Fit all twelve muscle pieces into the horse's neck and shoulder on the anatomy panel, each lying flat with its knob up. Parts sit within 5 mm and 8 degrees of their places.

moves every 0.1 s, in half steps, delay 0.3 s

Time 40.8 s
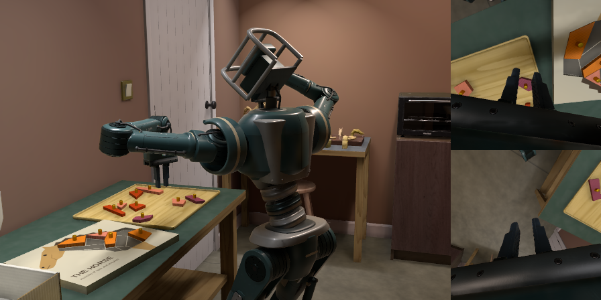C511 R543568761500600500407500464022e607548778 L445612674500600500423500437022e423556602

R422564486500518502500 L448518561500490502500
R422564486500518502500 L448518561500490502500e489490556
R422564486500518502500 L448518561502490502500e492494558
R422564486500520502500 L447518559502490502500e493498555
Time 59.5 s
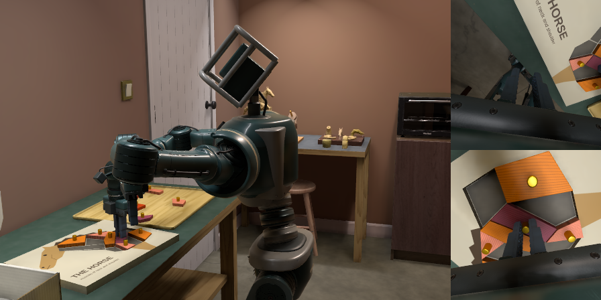C511 R415641635500600500575500434014e461573692 L436612580500600500469500595022e454552507

hold
R500474500
R499448508e500466512
R497444539
R496456573
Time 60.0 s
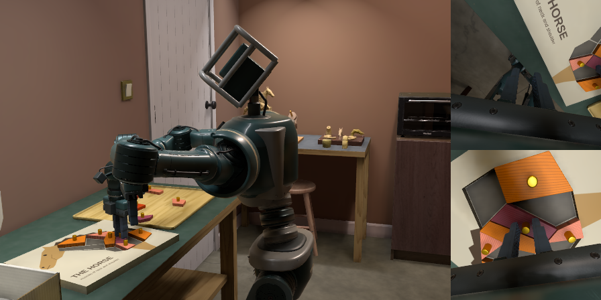C511 R415641635500600500575500434022e461573692 L436612580500600500469500595022e454552507

R495476596
R496492603
R496498603500498500500e532496570
R496498603e533494564
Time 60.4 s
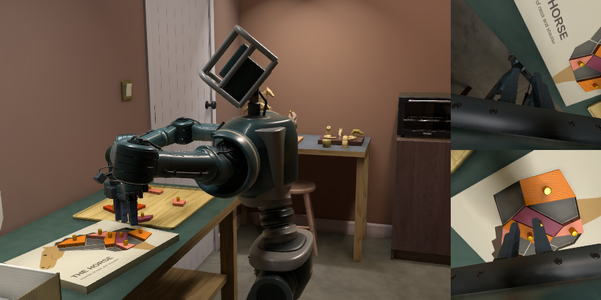C511 R414630645499600500575501434022e463567699 L436612580500600501469500595022e454552507

R496498603e534492558
R496498605
R496498603
R496498603
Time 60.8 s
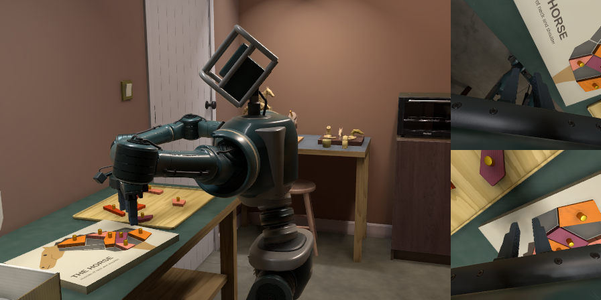C511 R413630668499600500576501435022e470566715 L436612580500600501469500595022e454552507

R496498603
R494498606500498500500e531498534
R494500604e528496529
R494498604
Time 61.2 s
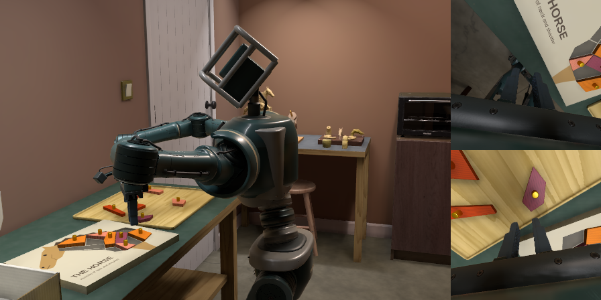C511 R413629691499600500576501435022e477566726 L436612580500600501469500595022e454552507

R495500601
R497506597
R497524571
R499536538
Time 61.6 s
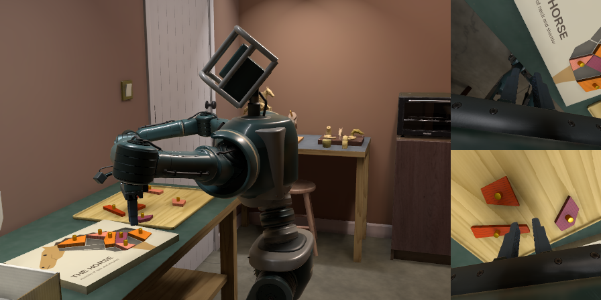C511 R412629714499600500576501435022e484566733 L436612580500600501469500595022e454553507

R498528514
hold
R500502498
hold
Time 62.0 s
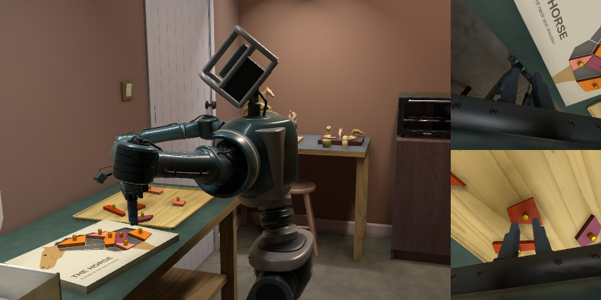C511 R411633727499600500576500435022e486569735 L436612580500600500469500595022e454553507

hold
hold
R500512500
R502524500
R502534500
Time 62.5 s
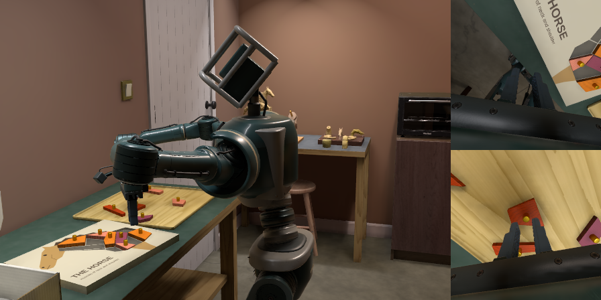C511 R411635727499600500576501435022e486570735 L436612580500600500469500595022e454553507

R500536500e497510496
R500528500
R500516498
hold
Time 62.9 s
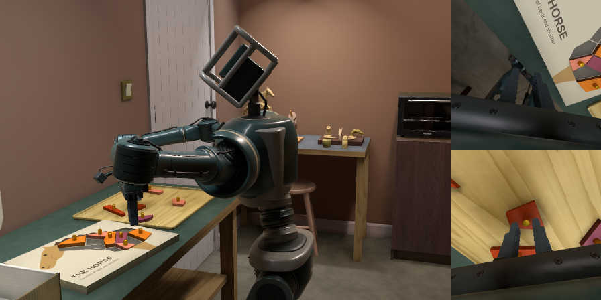C511 R411639727499600500576501435022e485572734 L436612580500600500469500595022e454553507

R500502500
hold
hold
R500500500498500500478
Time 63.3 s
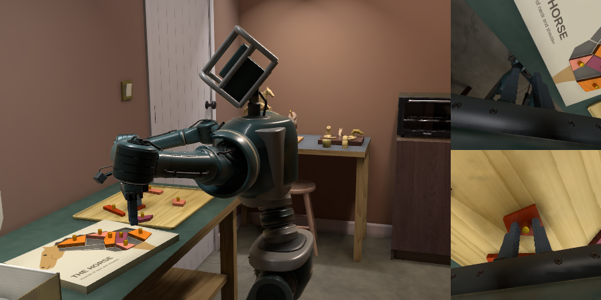C511 R411643727499600500576501435022e485574734 L436612580500600500469500595022e454553507

hold
hold
hold
hold
hold
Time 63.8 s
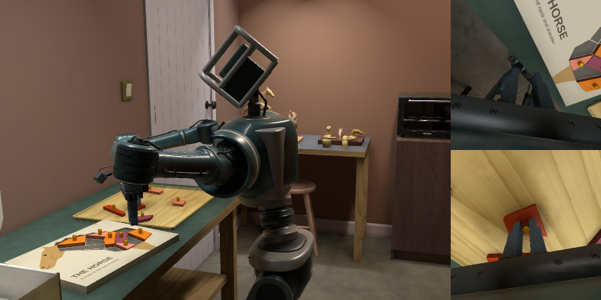C511 R411643727499600499576500435012e485574734 L436612580500600500469500595022e454553507

R500474500
R506448499500504500500
R527436490502516500500
R554440483502530500500
R572452478500536500500e560468542
R582466477498536498500e564474540
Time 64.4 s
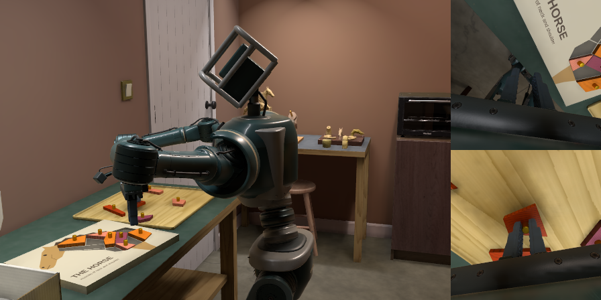C511 R412638727499600499576501435011e486571735 L436612580500600500469500595022e454553507

R585474475500536498500e565480536
R587476474500538498500
R587474474500538498500
R587474474500536498500
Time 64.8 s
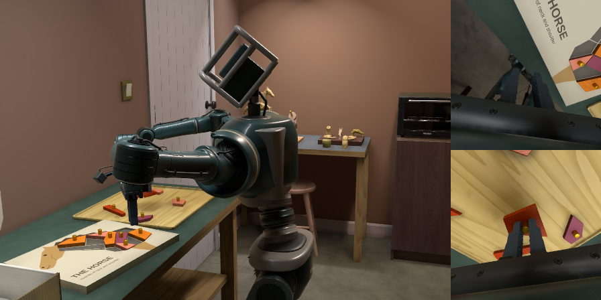C511 R426627722498600500558501418011e498565744 L436612580500600501469500595022e454552507

R587474472500536498500
R587474472498536498500
R585474475498536498500
R585474475500538498500e558494510
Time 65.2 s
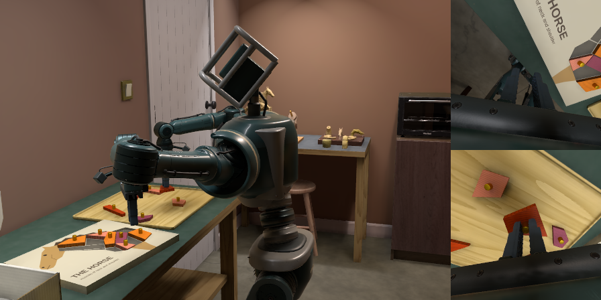C511 R445622717499600501533502406011e512562750 L436612580500600501469500595022e454553507

R587474474500538498500e562490508
R585476475500536498500
R570480479500530498500
R550484483500522498500
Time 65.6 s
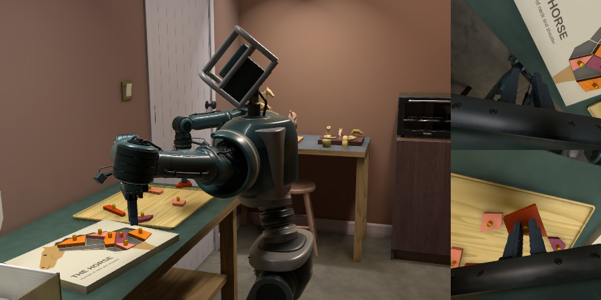C511 R461617712499600501510501400011e526562753 L436612580500600501469500595022e454552507

R527492490
R510498497
hold
R500500500500502500500
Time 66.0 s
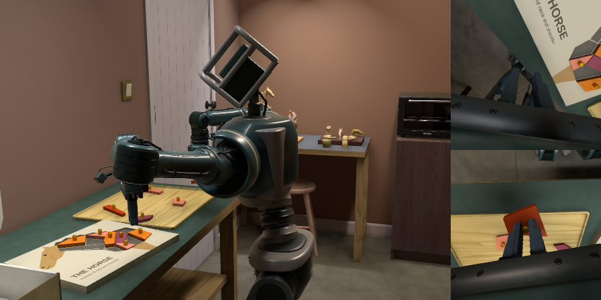C511 R479612706500600501484501401011e536561754 L436612580500600501469500595022e454553507

hold
hold
B500499499
B496496491
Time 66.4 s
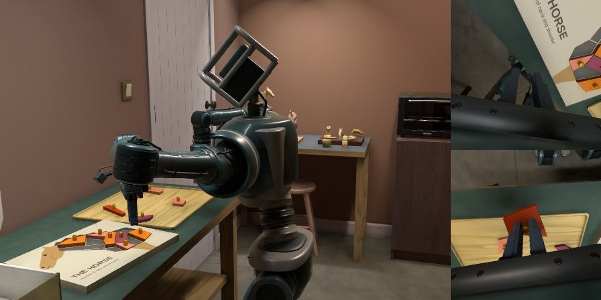C511 R480612706500600501482501402011e537562754 L436612580500600500469500595022e454553507

B490489477
R502500502 B482482462
B476476449
B472472440
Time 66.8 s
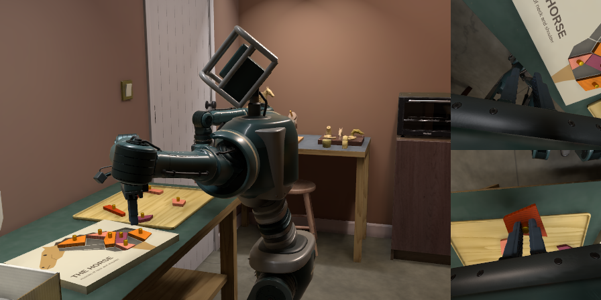C511 R481612707500600501481501402011e539562754 L436612582501600501470500595022e454553508

B470470436
B470470436
B472473440
B477477449
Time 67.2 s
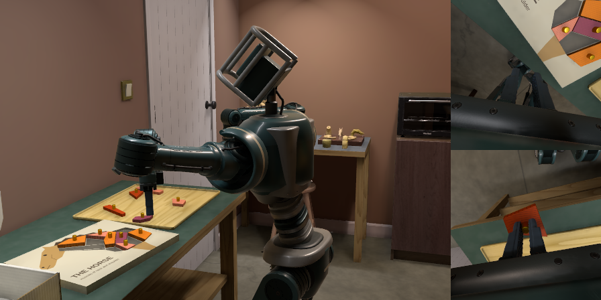C511 R511612720500600501465501407011e571562757 L446612605501600500486500599022e451553526

B483483462
B490489477
B498495490
B508496492
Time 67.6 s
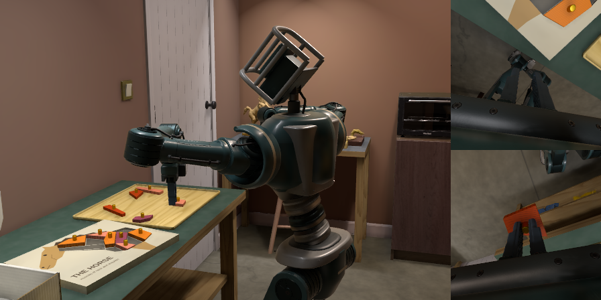C511 R544612728500600501449500414011e611562754 L460611626500600500503500600022e451552549

B519491482
B529482470
B538475459
B545470452
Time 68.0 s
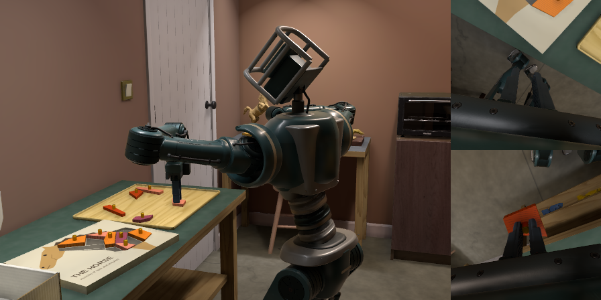C511 R550611731500600501446501416011e621562753 L461612632500600501507499600022e451553556

B550467447
B552466445
B551466445
B548468448
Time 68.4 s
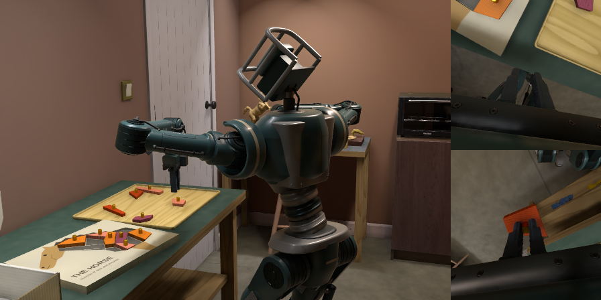C511 R557612752500600501435501424011e629562763 L457612665501600500520499598022e438553587

B543472454
B535478463
B525485473
B514491484
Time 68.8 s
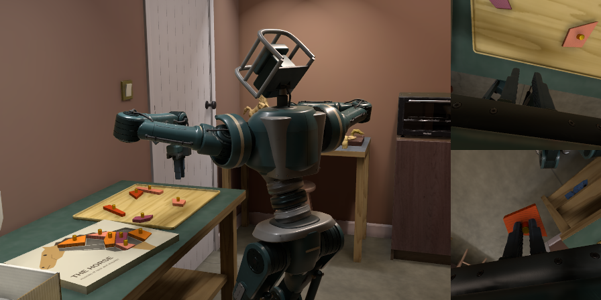C511 R570612775500600500425501434011e644562777 L458612703501600500534500594022e427553635

hold
hold
hold
hold
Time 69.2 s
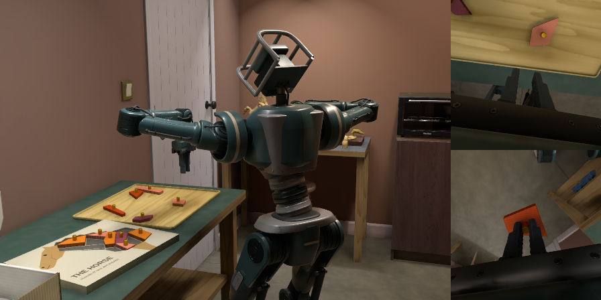C511 R579612788500600500419500441011e653562782 L461612727501600500542500591022e424552660

hold
hold
hold
R500500500500514500500 L485506520
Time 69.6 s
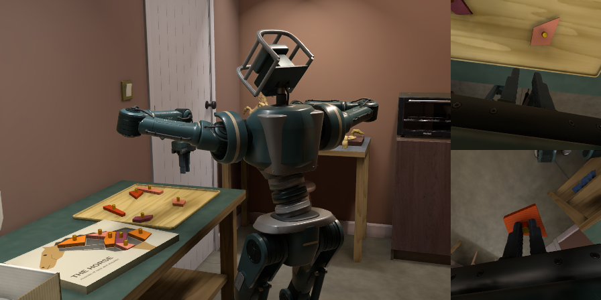C511 R578612787501600501419501441011e653562782 L461612725501600500542500591022e424553660

R500500500500528500500 L468512545500502500500
R500500500500542500500 L452518565
R500500500500552500500 L443522574500504500500
R500500500500558500500 L438524581e500484561
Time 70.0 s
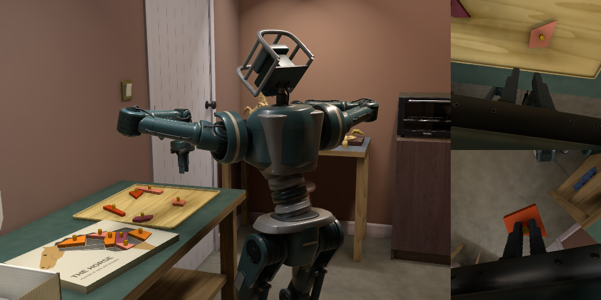C511 R579612787500600501415501447011e653562782 L458612729501600500542500591022e424552661

R500500500502558500500 L438522583502504502500
R500500500502558500500 L438522583
R500500500500558500500 L438524581500504502500
R500500500500558500500 L438524581
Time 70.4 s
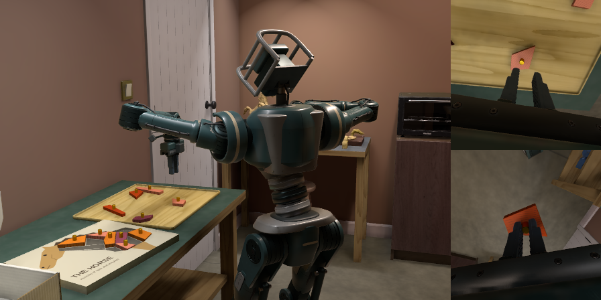C511 R578612787501600500401501484011e653562782 L446617745501600500545500589022e423550673

R500500500500558500500 L438522583502504502500
R500498500500558500500 L436522583e518510576
R500498500502558500500e504492497 L438522583502504502500
R500500500502558500500 L438526583
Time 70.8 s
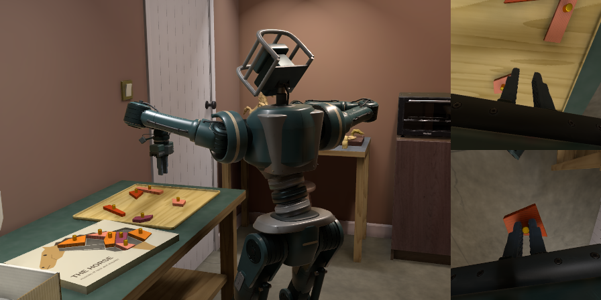C511 R578612787501600500402501522011e653562783 L435622760500600499547501588022e425550688

R500500500500556500500 L442532576500502502500
R500500500500548500500 L459538554500502502500
R500500500500536500500 L480542529502502502500
R500500500500518500500 L491528511
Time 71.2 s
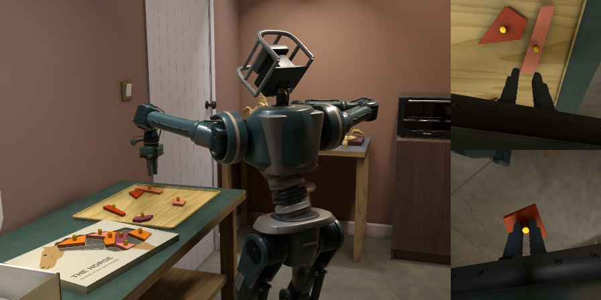C511 R579612787501600501421500561011e653561782 L421627778500600500549500587022e429554706

L496510503
L498502502
hold
hold
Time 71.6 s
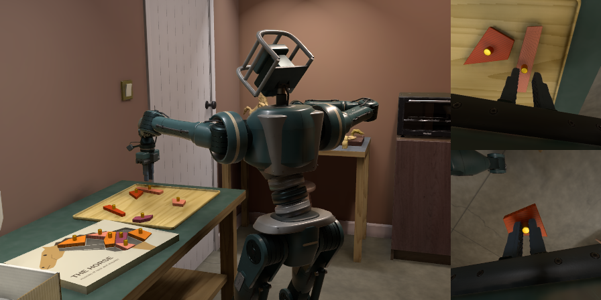C511 R578612787501600500441500580011e653561782 L415635786499600500550500586022e433562715

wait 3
R500500498
hold
R498500498
hold
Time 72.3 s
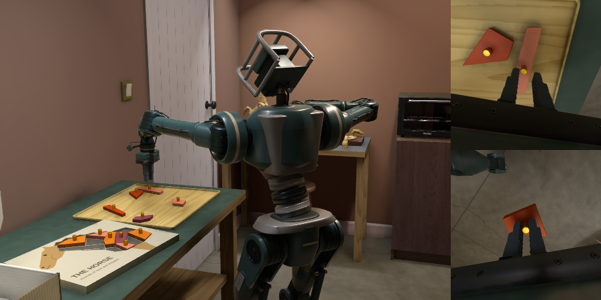C511 R578612787501600500440500580011e653561782 L415635786499600500550500586022e433562715

hold
L503502496
L505506493
L505514493
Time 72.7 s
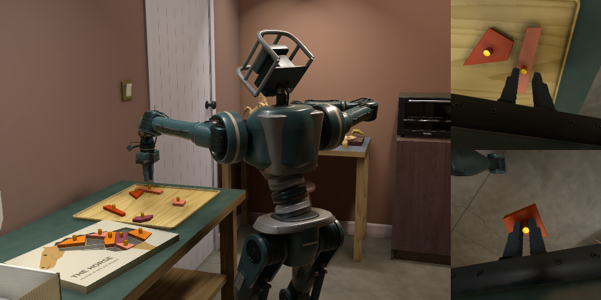C511 R578612787501600500440500580011e653561783 L415635786499600500550500586022e433562715

L503522496
L502532498
L500536498
L500528500
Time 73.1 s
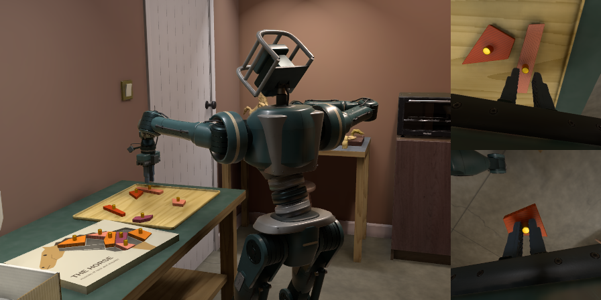C511 R578612787501600500440500580011e653561783 L416637785499600500550500586022e433562714

L500516500
L502508500
hold
hold
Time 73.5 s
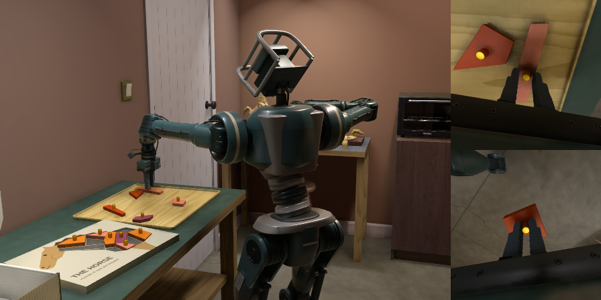C511 R578612787501600500440500580011e653561783 L416644785499600500550500587022e433565715

L500500500498500500478
hold
hold
hold
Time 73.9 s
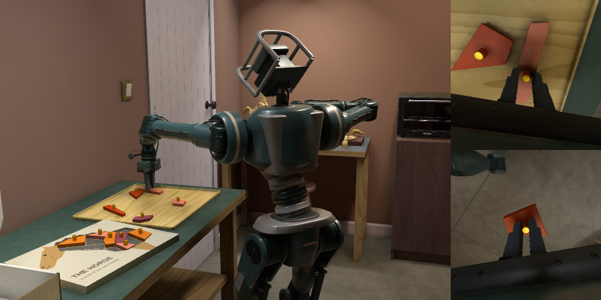C511 R578612787501600500440500580011e653561783 L416644785499600500550500587022e433566715

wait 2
L500474500
L506448503500502500500
L534440514502506500500
L566446526500510498500
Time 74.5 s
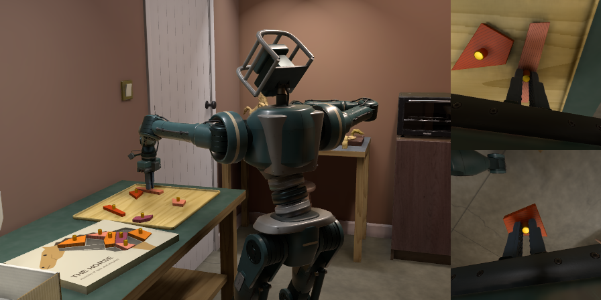C511 R578612787501600500440500580011e653561783 L416644785499600500550501586012e433566715

L585462533500514498500
L594478536500514500500e527474535
L596486538500512500500e531480536
L596486538500512500500
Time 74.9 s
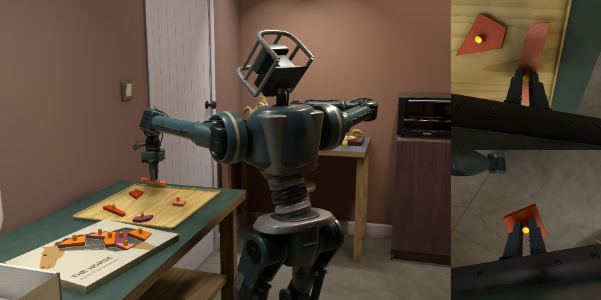C511 R578612787501600500440500580011e653561783 L421634787499600500553500585012e434560715

L596486538500512500500
L596484538500512500500
L596484538500514498500
L592486536502512498500
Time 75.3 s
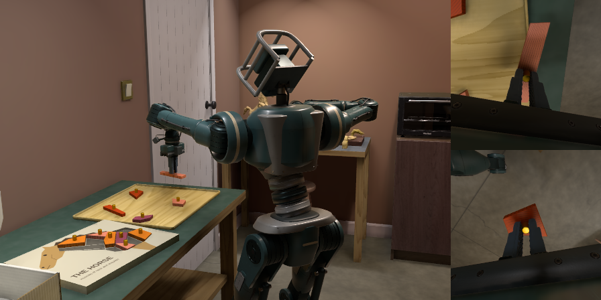C511 R578612787501600500440500580011e653561783 L444629796499600500562500578012e440555723

L577490530502510500500
L555492523500508500500
L530496512
hold
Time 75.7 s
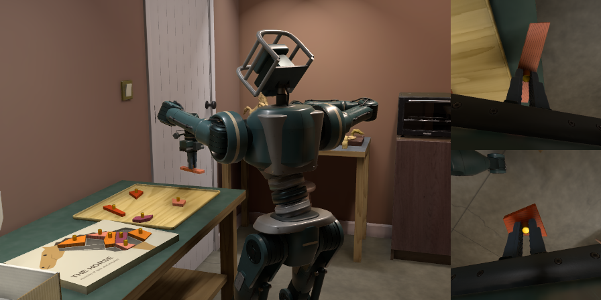C511 R578612787501600500440500580011e653561783 L463626803500600500569500573012e450554732

L500498500
hold
hold
hold
